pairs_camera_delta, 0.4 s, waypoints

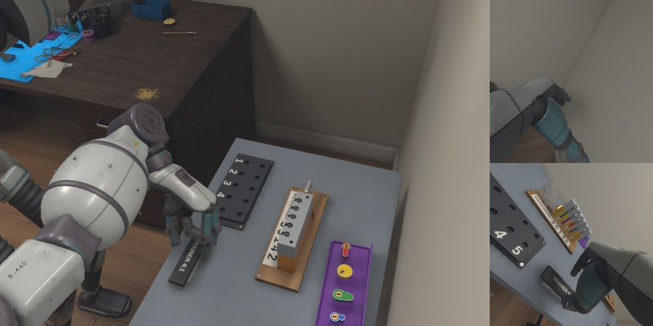R -110 162 901, -9 93 35, 93 20 -29, 29, tips 21 24 153, 22 92 155, 9 54 93. L 65 -541 1024, 70 71 4, -50 53 -69, 119, tips 21 14 152, 30 -130 154, 6 -130 154. Camera 1642, -6 -71 -71

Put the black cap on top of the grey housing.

R: position x=+0 y=+27 z=+19 rotation rx=+0.0 ry=+0.4 rz=+0.4 grip=+1 thumb thumb_x=+0 thumb_y=+0 thumb_z=+0 middle middle_x=+0 middle_y=+1 middle_z=+0 | L: position x=+0 y=+0 z=+0
